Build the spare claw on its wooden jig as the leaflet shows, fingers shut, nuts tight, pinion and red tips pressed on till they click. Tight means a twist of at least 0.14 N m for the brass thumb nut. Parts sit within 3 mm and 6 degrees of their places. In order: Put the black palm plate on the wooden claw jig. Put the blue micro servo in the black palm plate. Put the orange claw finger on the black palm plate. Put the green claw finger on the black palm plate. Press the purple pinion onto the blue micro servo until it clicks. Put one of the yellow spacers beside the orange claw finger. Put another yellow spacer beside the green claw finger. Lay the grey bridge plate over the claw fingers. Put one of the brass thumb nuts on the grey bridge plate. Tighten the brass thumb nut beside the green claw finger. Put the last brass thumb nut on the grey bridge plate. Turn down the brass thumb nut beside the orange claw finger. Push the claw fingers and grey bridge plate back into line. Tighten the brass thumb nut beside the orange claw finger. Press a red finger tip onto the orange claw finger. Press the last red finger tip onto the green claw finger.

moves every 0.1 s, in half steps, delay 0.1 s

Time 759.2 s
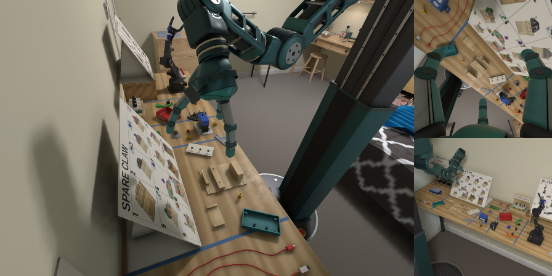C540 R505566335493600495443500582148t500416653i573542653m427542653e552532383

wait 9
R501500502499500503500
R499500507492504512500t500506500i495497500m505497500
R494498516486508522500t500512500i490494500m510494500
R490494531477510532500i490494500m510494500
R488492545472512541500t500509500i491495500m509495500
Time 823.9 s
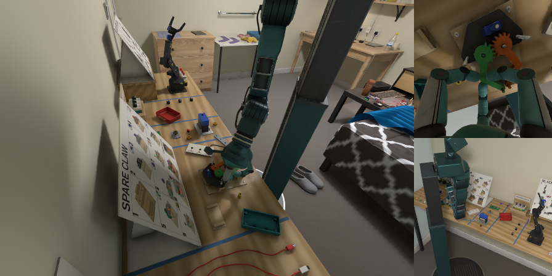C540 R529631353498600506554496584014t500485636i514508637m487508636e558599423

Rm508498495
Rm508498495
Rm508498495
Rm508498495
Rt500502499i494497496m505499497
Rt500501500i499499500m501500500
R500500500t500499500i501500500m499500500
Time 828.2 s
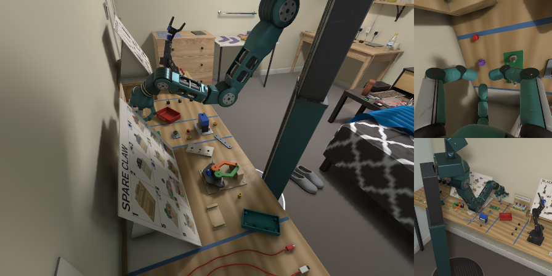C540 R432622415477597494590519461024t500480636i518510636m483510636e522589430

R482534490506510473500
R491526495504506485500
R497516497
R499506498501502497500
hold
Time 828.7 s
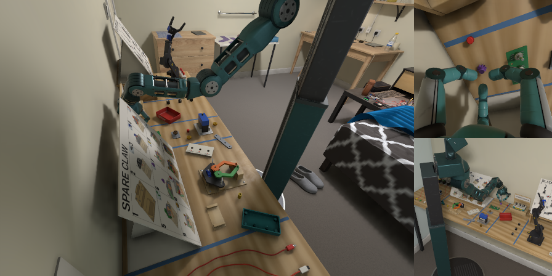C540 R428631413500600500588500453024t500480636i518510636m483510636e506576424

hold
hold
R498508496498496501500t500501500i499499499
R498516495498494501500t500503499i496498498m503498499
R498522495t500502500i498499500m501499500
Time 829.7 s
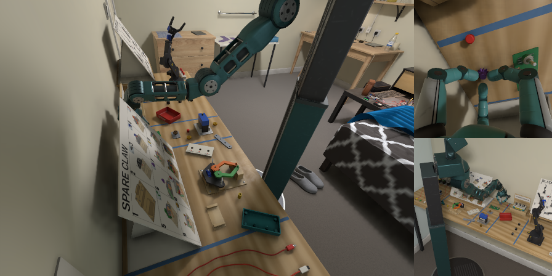C540 R427638412500600500589500455020t500482636i516509636m484509636e505576424

R500504500
hold
hold
hold
Rt500505500i496498500m504497500
hold
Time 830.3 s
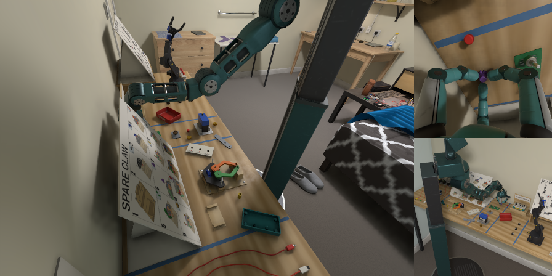C540 R427639412500600500589500455019t500483637i515509636m484509637e505576424

Rt500505500i496498500m504497500
Rt500504500i496498500m505497500
Rt500504500i496498500
Rt500501499i498499499m502499498
Rt500504496i493496494m507496494
Rt500508493i488493490m512493489
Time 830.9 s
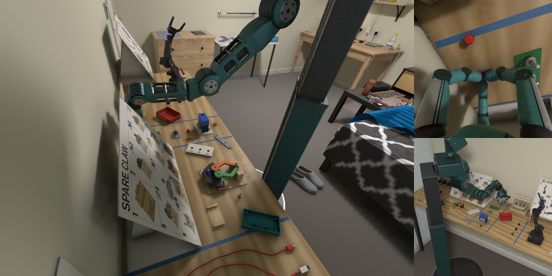C540 R427639412500600500589500455009t500488637i512507637m489507637e505576424

Rt500509493i487493489m513493489
Ri488493490
hold
hold
R500494500
R500488500
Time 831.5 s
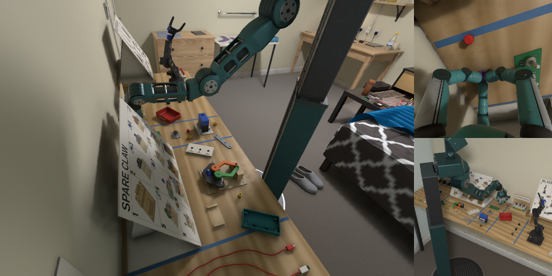C540 R427639412500600500589500455007t500488635i511506636m489506636e505576424

R500482500
R500476500499500503500
R503466503498498510500
R510456507497496517500
R519452509493492527500
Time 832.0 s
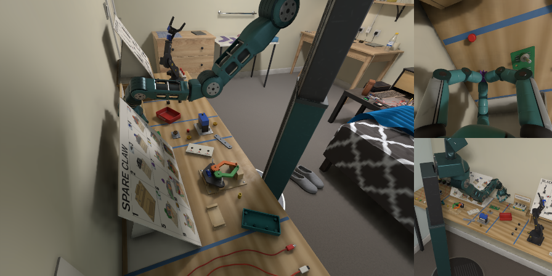C540 R427631412493600498590506457007t500489635i511506636m489506636e510580426

R526452510491490539500
R537448510489486549500
R551444506487482554500
R574452495487476559500
R594464479489472558500
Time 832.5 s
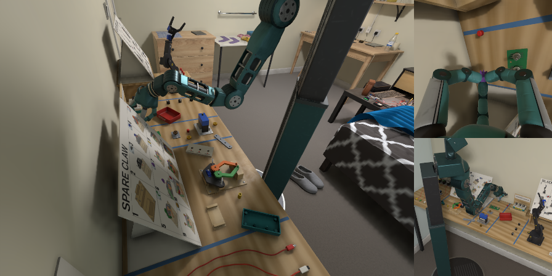C540 R436617414456589486586538466007t500489635i511506636m489506636e532594433

R607478460494468540500
R608490447499468522500
R603500436502468510500
R600504430503468503500
R599504427503468501500
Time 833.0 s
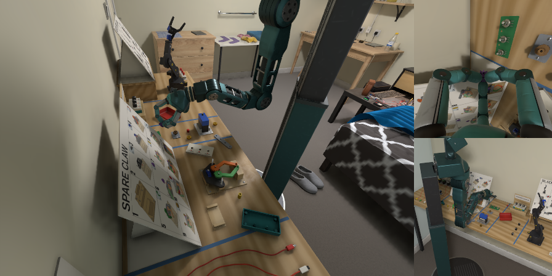C540 R464613401441574469580559488007t500489635i511506636m489506636e567601444

R597504423503468501500
R595506420503468501500
R593506419504468498500
R586504419510468489500
R580504420520468480500
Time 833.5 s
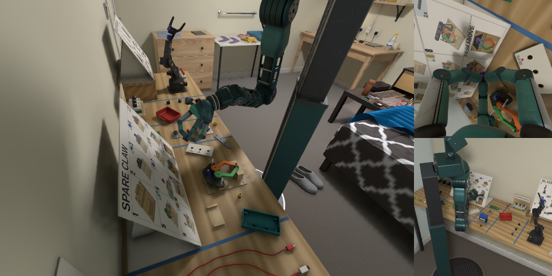C540 R490614380451576457580559513007t500489635i511506636m489506636e575599454

R566506426530472473500
R553510437538476467500
R542522443547480463500
R534534449553482461500
R525536462546486466500
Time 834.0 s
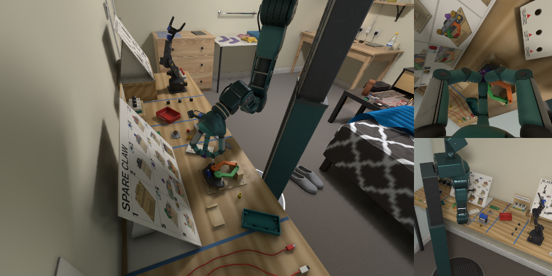C540 R506619362487598484585520548007t500489635i511506636m489506636e557600430

R515532476533490476500
R506520489518494487500
R503508497508498494500t500507495
hold
hold
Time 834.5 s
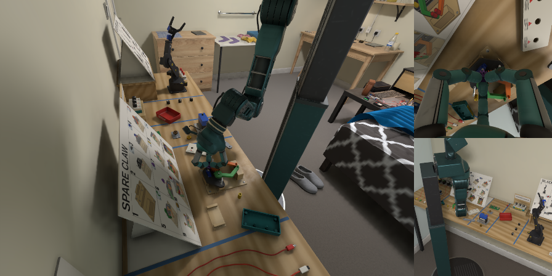C540 R509624359499600501584500554007t500488635i511506636m489506636e552597420

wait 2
R497502499
R497504499499500498500
R500508500
R500510500
R500512500
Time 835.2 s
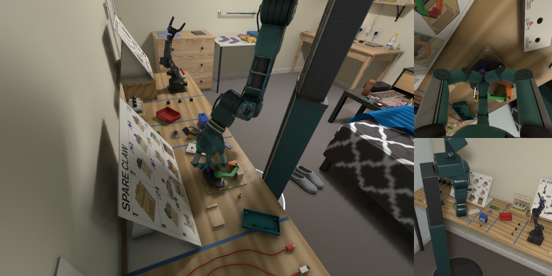C540 R509626359500600500584500554007t500488635i511506636m489506636e552597421

R500510500
R500510500
R500512500
R500512500
R500510500
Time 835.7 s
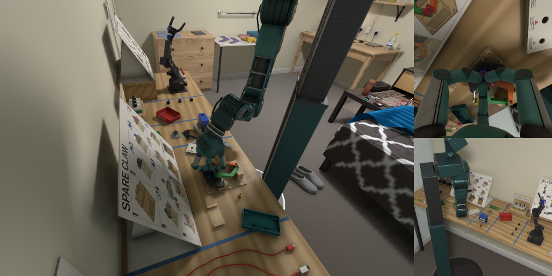C540 R509629359500600500584500554007t500488635i511506636m489506636e552598422

hold
hold
R500508500
R500514500
R501518502
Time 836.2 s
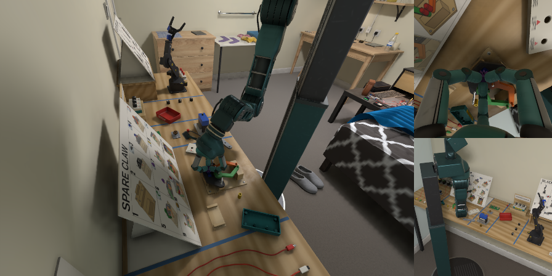C540 R509630359500600500584501554008t500488635i511506635m489506635e553598422

R501522502
hold
R500516500502500499500t500508495
R500508500
R500502500
